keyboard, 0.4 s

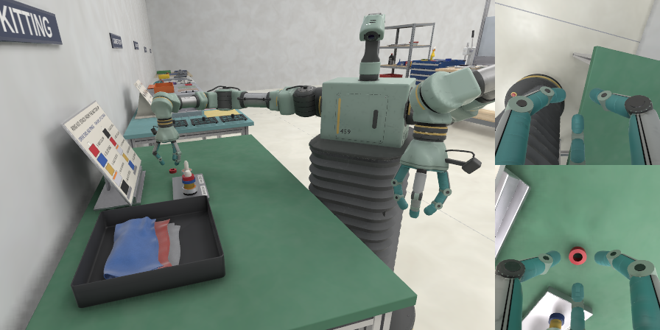R -343 428 1179, 0 100 0, 93 0 36, 52, tips 0 -34 147, 29 17 146, -30 17 146. L 350 341 571, -9 99 -14, -55 -17 -82, 38, tips 0 27 146, 23 -13 146, -23 -13 146. Base. Camera 481, -2 37 93, 100 5 0

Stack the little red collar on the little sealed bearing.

R> f9 L> x1
